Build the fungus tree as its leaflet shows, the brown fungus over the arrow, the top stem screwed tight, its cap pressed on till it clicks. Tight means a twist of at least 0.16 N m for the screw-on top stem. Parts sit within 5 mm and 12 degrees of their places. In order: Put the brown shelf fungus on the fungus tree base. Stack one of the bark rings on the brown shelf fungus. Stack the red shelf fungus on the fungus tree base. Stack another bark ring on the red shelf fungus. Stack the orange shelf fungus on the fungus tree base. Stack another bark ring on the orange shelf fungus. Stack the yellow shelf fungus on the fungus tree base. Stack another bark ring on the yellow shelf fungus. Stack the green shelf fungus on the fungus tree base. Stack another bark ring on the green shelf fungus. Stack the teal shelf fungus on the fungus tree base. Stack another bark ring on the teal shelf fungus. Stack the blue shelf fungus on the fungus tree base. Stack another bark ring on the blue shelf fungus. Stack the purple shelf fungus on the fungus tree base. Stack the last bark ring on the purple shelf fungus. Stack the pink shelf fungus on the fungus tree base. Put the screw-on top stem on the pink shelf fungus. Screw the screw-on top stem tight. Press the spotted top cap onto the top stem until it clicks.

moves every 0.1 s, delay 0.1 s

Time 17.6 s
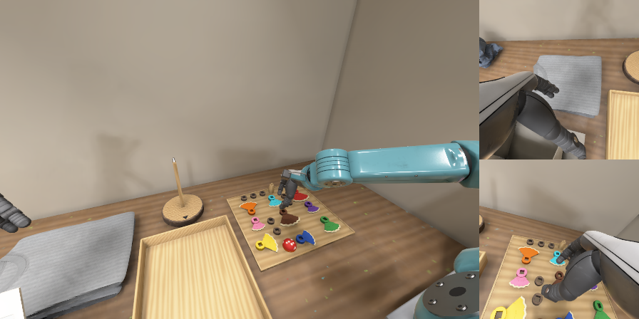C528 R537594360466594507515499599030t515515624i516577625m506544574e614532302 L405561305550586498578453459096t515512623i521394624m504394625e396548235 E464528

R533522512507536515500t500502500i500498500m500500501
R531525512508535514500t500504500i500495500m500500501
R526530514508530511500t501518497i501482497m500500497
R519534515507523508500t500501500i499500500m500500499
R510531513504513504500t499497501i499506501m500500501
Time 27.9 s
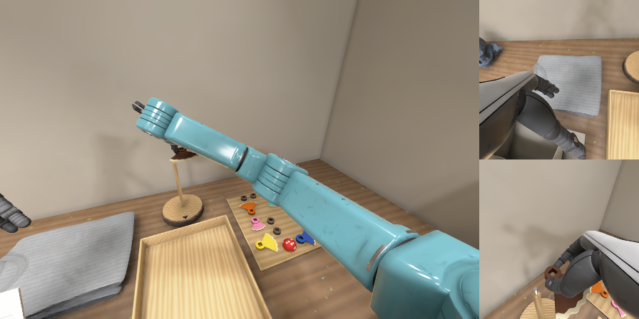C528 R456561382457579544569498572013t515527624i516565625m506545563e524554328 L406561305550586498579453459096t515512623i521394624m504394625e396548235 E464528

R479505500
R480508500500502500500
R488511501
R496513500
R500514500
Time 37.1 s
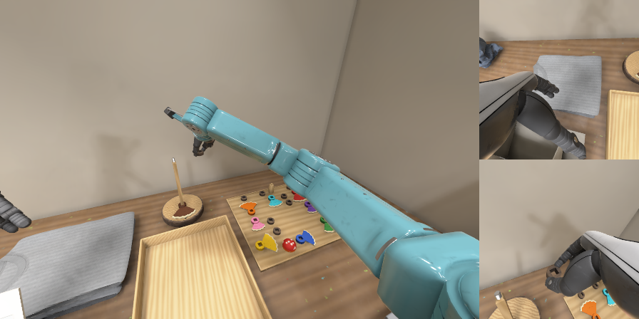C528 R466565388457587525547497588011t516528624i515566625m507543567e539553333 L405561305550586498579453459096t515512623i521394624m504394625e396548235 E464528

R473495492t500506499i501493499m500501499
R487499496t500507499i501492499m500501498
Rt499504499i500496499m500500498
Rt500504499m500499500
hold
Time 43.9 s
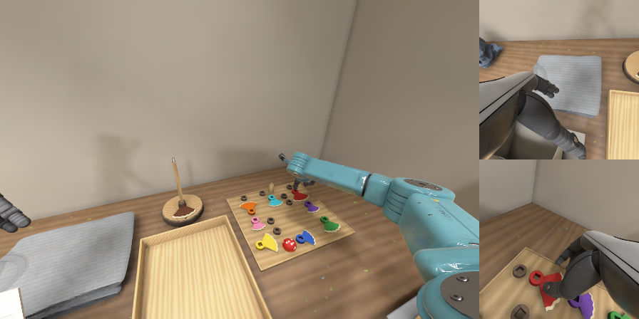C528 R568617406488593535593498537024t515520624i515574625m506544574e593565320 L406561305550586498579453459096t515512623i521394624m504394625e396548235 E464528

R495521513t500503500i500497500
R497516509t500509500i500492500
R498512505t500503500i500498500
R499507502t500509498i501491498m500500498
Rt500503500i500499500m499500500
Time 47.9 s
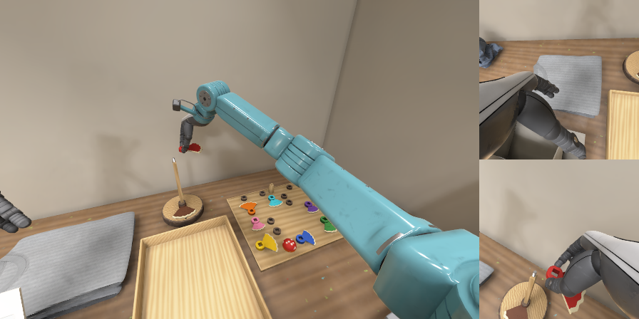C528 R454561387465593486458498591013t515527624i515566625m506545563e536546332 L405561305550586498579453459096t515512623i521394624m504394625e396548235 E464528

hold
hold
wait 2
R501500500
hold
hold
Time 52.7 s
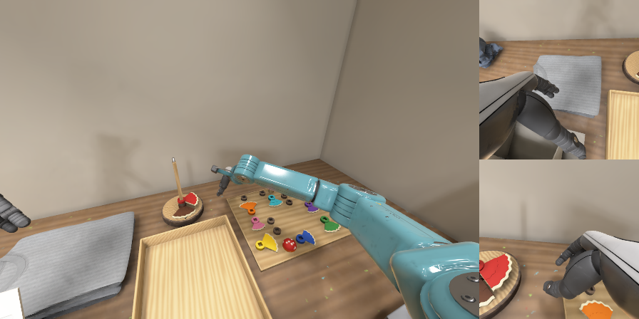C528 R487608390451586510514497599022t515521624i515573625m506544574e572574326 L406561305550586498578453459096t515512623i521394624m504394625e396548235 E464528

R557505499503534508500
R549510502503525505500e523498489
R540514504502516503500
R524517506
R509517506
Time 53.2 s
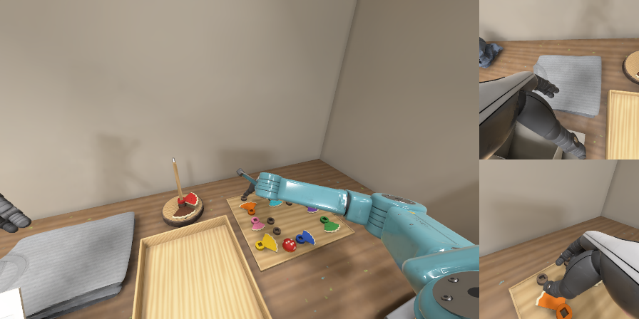C528 R514611391452579539561497580022t515521624i515573625m506544574e588574320 L405561305550586498579453459096t515512623i521394624m504394625e396548235 E464528

R501511504
hold
R500501500500501500500
hold
hold
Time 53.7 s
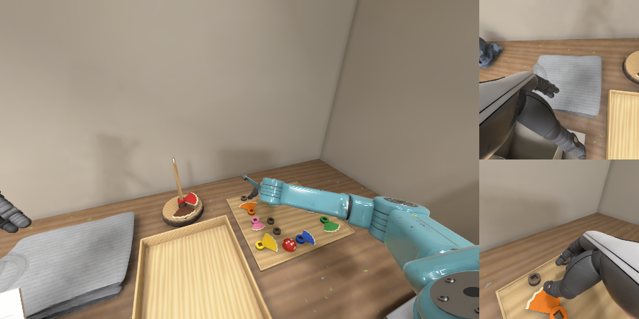C528 R517616393453579540562498578022t515521624i515573625m506544574e588576319 L405561305550586498579453459096t515512623i521394624m504394625e396548235 E464528

R495505503
R491510507
R486516511
R484519513
R485518511
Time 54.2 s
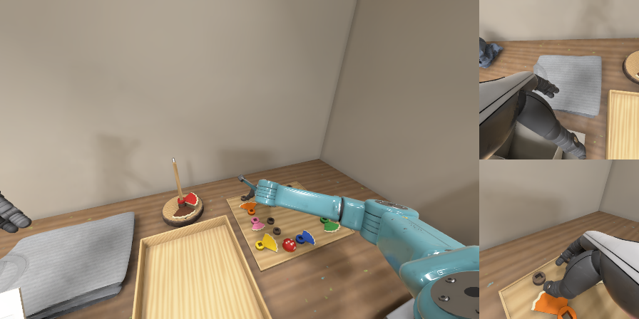C528 R513620396453579540563498578022t515521624i515573625m506544574e583579320 L405561305550586498579453459096t515512623i521394624m504394625e396548235 E464528

R489514509t500503500i500498500
R493510506500500499500t500508500i500492500
R495507504t500501500i500499500
Rt500505499i501495499m500500499
R500502500t500503500i500496500m499500500
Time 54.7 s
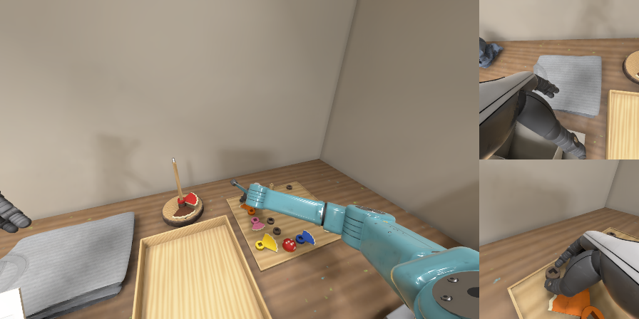C528 R508627400454579540562497578015t515526624i515568625m506544574e575583321 L405561305550586498579453459096t515512623i521394624m504394625e396548235 E464528

R500502500i500496500
Rt500499500i500501500
R500502501500500500500t500503499i501497499m500500499
Rt500507498i501493498m501500497
Rt500509498i501492498
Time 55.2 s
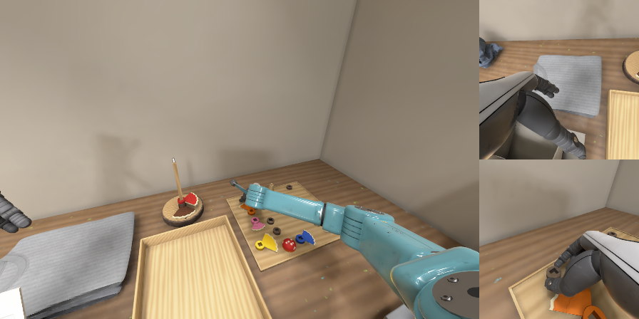C528 R508627400453579540562497578013t516527624i516567625m506544574e575583321 L405561305550586498579453459096t515512623i521394624m504394625e396548235 E464528

Rm500500497
R501500500t500509498i500493498m500500497
R500493500m500500497
R499482500t500508499i500494499m500500497e503491505
R496466499t500504499i500497499m500500497
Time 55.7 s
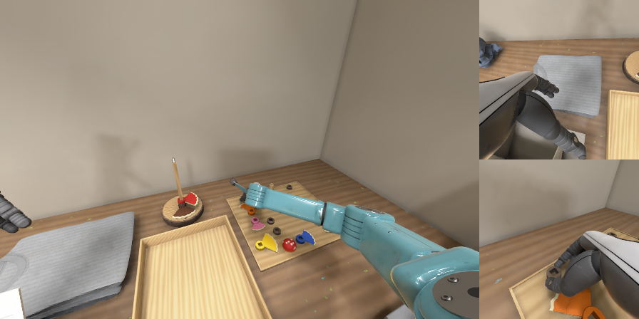C528 R508625400453579540562498578011t515528624i515565625m506544569e575583321 L405561305550586498579453459096t515512623i521394624m504394625e396548235 E464528

R492454498t500503500i500498500m500500497
R484444496500499500500
R477439494m500501500e485482513
R470439491500499500500t500505499i501494499m500500501e476482514
R465441490500499500500t500504499i501495499e468482514
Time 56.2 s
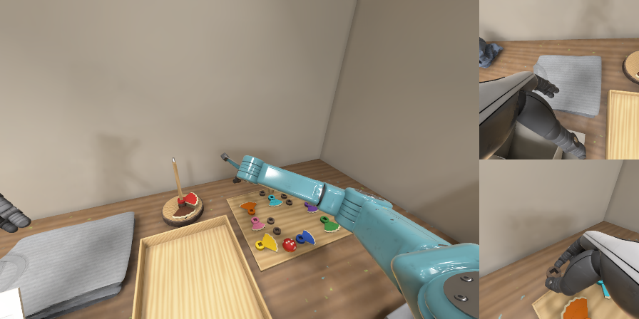C528 R500598398453579540562497579012t515528624i515566625m506544566e573575326 L406561305550586498579453459096t515512623i521394624m504394625e396548235 E464528

R461444489t500505499i501494499
R458446488500499500500
R453451487
R449457485
R446467484e446475500
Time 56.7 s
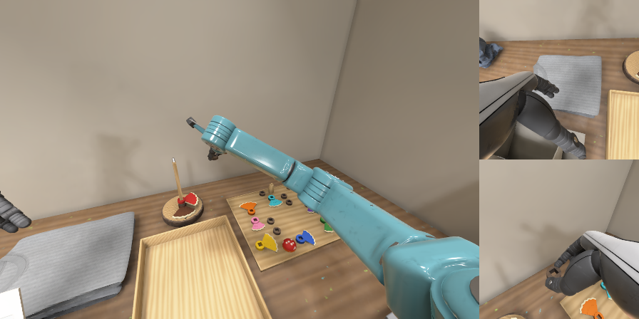C528 R478570391452579539560497580012t515528624i515566625m507544566e551565332 L405561305550586498579453459096t515512623i521394624m504394625e396548235 E464528

R446477484t501506498i501493498
R457487487t500508498i501492498m500501499
R471495491t500509498i501491498m500501498
R486499496t500510498m500501498
Rt501506499i501494499m500500498
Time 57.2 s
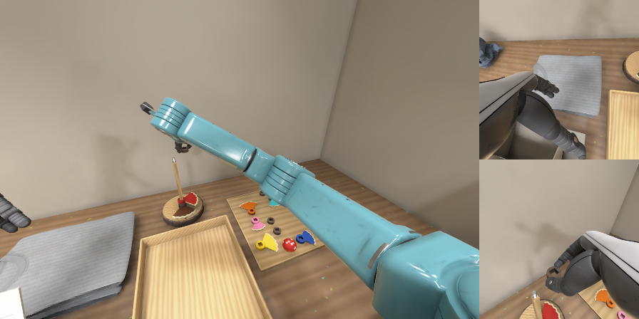C528 R456561385453579539560497580011t515528624i515565625m507545565e528556329 L406561305550586498579453459096t515512623i521394624m504394625e396548235 E464528

Rt501504499i501495499m500499500
Rm500499502
R499501500
R491501498500499500500t500505499m500500502
R483502496
R480504495500499500500
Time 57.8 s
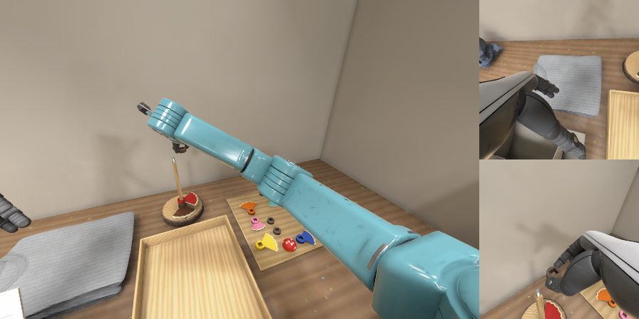C528 R454561384452579539560497580012t515528624i516566626m507544566e526556328 L406561305550586498579453459096t515512623i521394624m504394625e396548235 E464528

R481508496500499500500
R488511498500499500500
R496513499
R500514500
R500513500
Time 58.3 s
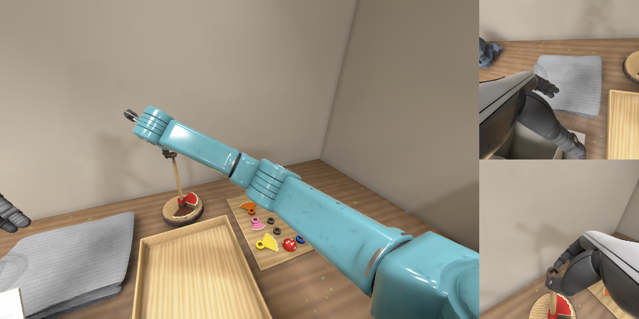C528 R447566382452579538559497581012t515528624i516566626m507544566e520557326 L406561305550586498579453459096t515512623i521394624m504394625e396548235 E464528

R500513500
R500513500
R500515500e504506500
R500520500e505508500
R500530500e505515499
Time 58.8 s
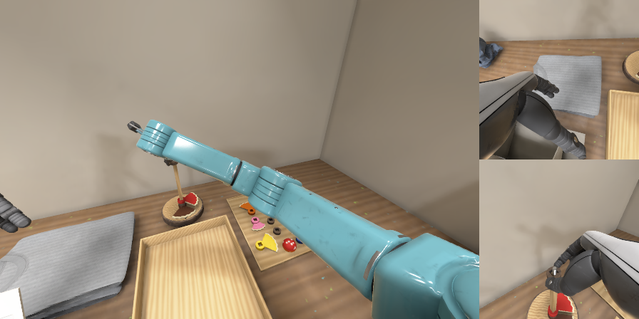C528 R447573383452579538559497581012t515528624i516566626m507544566e522561326 L406561305550586498579453459096t515512623i521394624m504394625e396548235 E464528

R500540500e505520497
R500545500
R500545500
R500546500
R500545500
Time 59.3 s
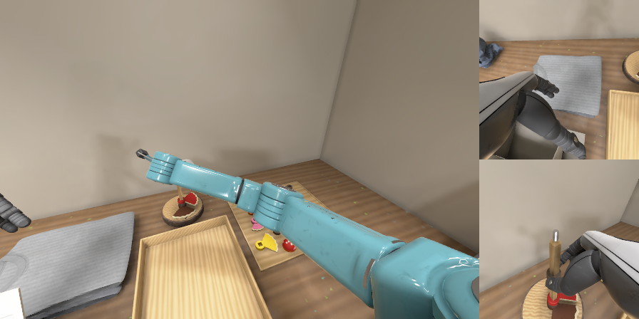C528 R447593383452579538559497581012t515528624i516566626m507544566e524571324 L406561305550586498579453459096t515512623i521394624m504394625e396548235 E464528

R500537499
R500528499t501504499i500496499e501509496
R500519500t500501500i500499500
R500512500t500499500i500501500
Rt500498500i500501500
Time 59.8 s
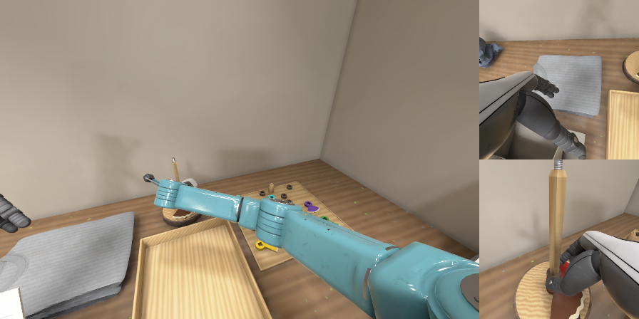C528 R447611382452579538559497581012t515528624i515566626m507544566e524578321 L406561305550586498579453459096t515512623i521394624m504394625e396548235 E464528

R500501500t500498500i500502500
R500500500t500497500i500502500
Rt500495500i500505500m500500501
Rm500500504
Rm500500506
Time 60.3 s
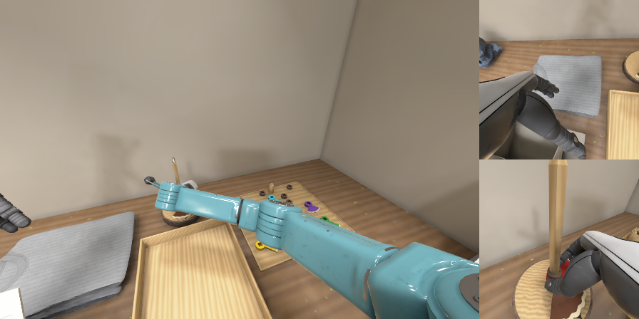C528 R447612382452579538559497581018t515524624i516570626m507544567e524578321 L406561305550586498579453459096t515512623i521394624m504394625e396548235 E464528

Rm500500505
Rm500500504
hold
R505496497t501498500i500501500
R511490493
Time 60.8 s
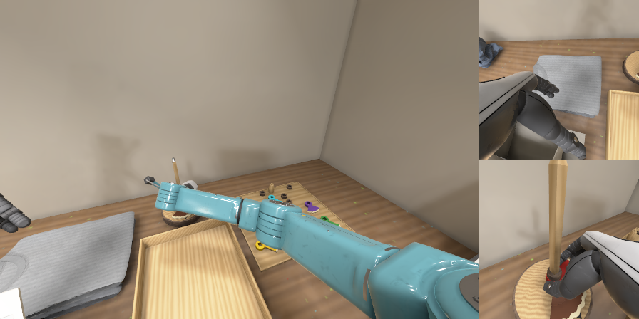C528 R447612382452579538559497581022t515521624i515573626m507544574e524578321 L406561305550586498579453459096t515512623i521394624m504394625e396548235 E464528

R523486488t500499500
R535484484
R548488482501502501500e549506509
R559495482501506502500e555507505
R565501484502508503500e558508500
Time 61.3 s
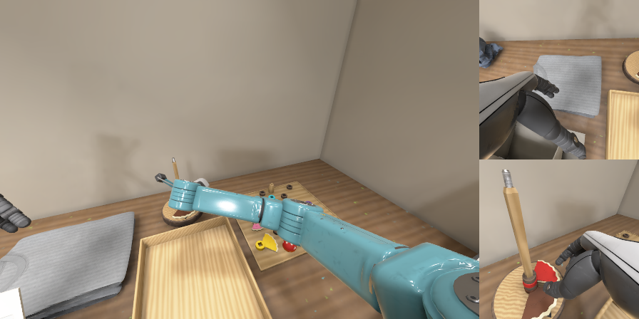C528 R461605376451578539560497580024t515520624i515574626m507544574e540581324 L406561305550586498578453459096t515512623i521394624m504394625e396548235 E464528

R567503487503509504500e559507496
R567505490503509504500e559502493
R567506491503510503500e558497490
R568505491503510503500e558491487
R567506491503510503500e557485485
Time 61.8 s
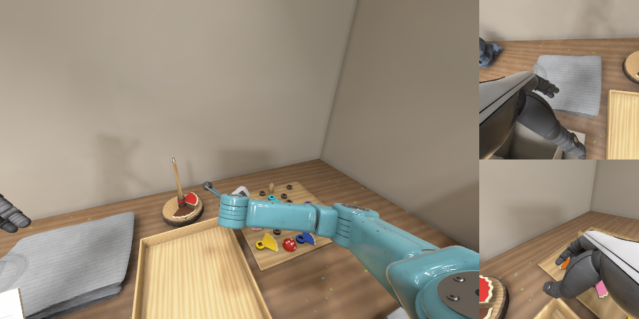C528 R496606369453573550571497570024t515520624i515574626m507544574e572583322 L406561305550586498578453459096t515512623i521394624m504394625e396548235 E464528

R559510493503508503500
R548515496502505502500
R531518500501503500500
R513519504
R503515505
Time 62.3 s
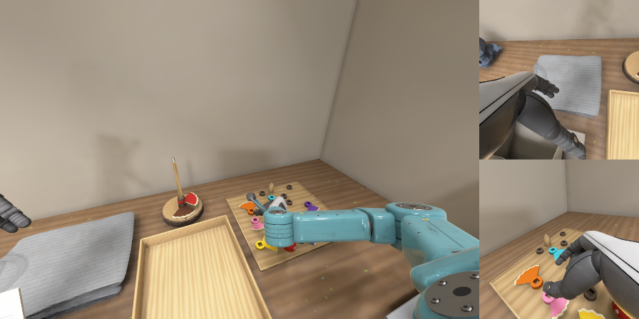C528 R523612367456568559579498561024t515520624i515574626m507544574e595575315 L405561305550586498579453459096t515512623i521394624m504394625e396548235 E464528

hold
hold
hold
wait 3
R499499500
hold
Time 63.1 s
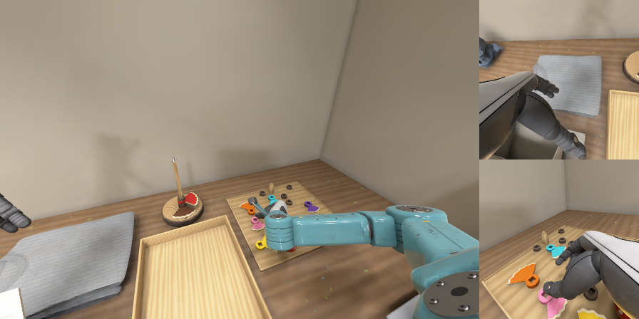C528 R524616368457568559579497561024t515520624i515574626m507544574e595576314 L405561305550586498579453459096t515512623i521394624m504394625e396548235 E464528

hold
R496505505
R491511512
R486517518
R484520521
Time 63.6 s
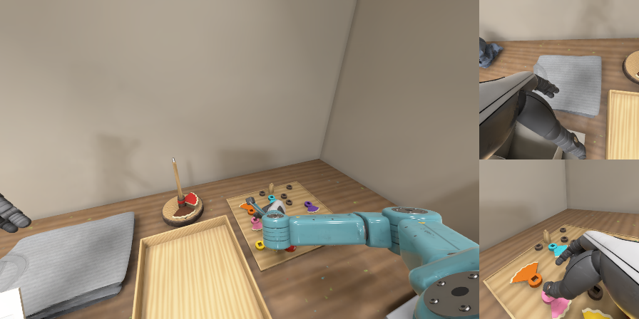C528 R522618370457568559579498561024t515520624i515574626m507544574e592578315 L405561305550586498579453459096t515512623i521394624m504394625e396548235 E464528

R486519518e483511504
R489514514t500503500i500496500
R493510510t500509500i500494500
R496507506t500505500i500494500
R498504503t500504500i500494500
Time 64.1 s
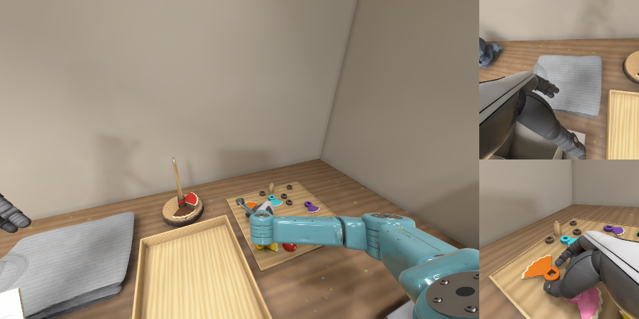C528 R516626379457568559579497561019t515523624i516570626m507544574e584584316 L406561305550586498579453459096t515512623i521394624m504394625e396548235 E464528

Rt500500499i500497499
Rt501508498i501490497m500500499
R500502500500500500500t501517496i502483495m500500497
R500501500t502523493i503479493
Rm500500497
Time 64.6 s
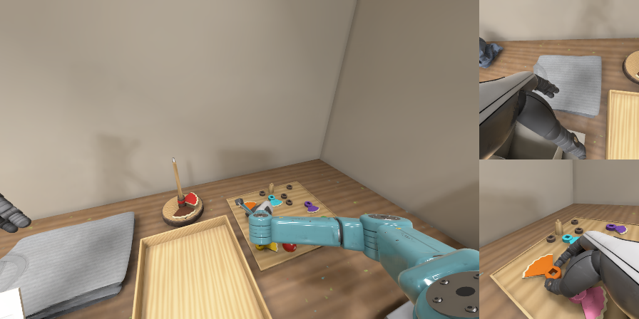C528 R515627380457568559579498561013t516526624i515566625m507544573e584585316 L406561305550586498579453459096t515512623i521394624m504394625e396548235 E464528

Rt501522493i503479493m500500497
Rm500500497
Rm500500497
hold
R500500500m500500497
R500493501
R498484503t500519494i503482494m500500497
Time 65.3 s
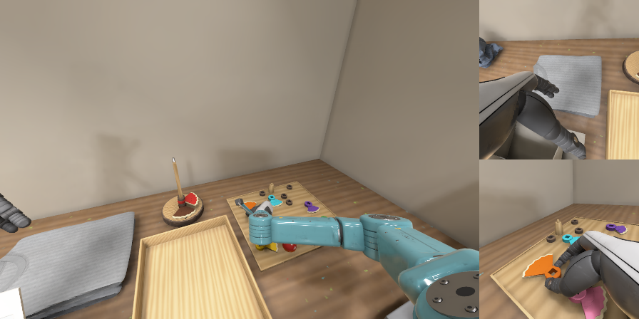C528 R515627380457568559579498561012t516527624i515565625m507544566e584585316 L406561305550586498579453459096t515512623i521394624m504394625e396548235 E464528

R494473508t500512497i502489497m500500497
R490465514500499500500t500510498i501491498m500501498
R483460525500497500500i501491498e487487514
R476458534500495500500t501510498e480485517
R471458537500494500500
